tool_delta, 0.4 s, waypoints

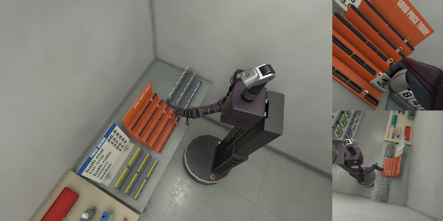R 78 1340 612, -12 99 7, -87 -14 48, 1, tips 13 31 104, 20 45 105, 5 45 105, -8 35 47, -18 35 43. Base. Camera 1483, -1 90 45, 100 1 0

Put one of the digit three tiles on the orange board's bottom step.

R596497525499501499499t501510497i499495498m500496498r500499501l501499501 B500500500
